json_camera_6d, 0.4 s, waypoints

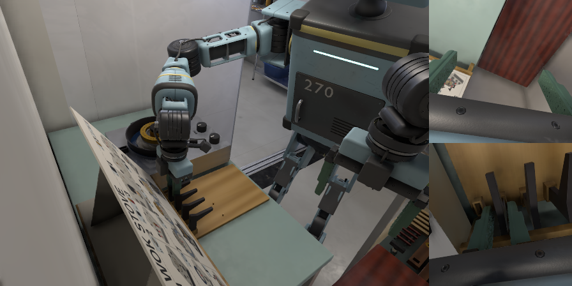R -114 127 751, -10 81 57, 57 52 -64, 20. L 233 104 443, -8 80 59, 75 44 -50, 110. Base. Camera 1426, 8 -80 -59
{"right": {"position": [-0.114, 0.127, 0.751], "rotation": [0.816, -0.264, 0.514, 0.569, 0.520, -0.637], "gripper": 0.020}, "left": {"position": [0.233, 0.104, 0.443], "rotation": [0.656, -0.406, 0.637, 0.751, 0.435, -0.496], "gripper": 0.110}, "base": [0.000, 0.000, 0.000]}

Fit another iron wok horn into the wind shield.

{"right": {"position": [-0.114, 0.128, 0.751], "rotation": [0.816, -0.267, 0.512, 0.568, 0.527, -0.632], "gripper": 0.000}, "left": {"position": [0.232, 0.104, 0.443], "rotation": [0.656, -0.406, 0.636, 0.751, 0.435, -0.496], "gripper": 0.110}, "base": [0.000, 0.000, 0.000]}
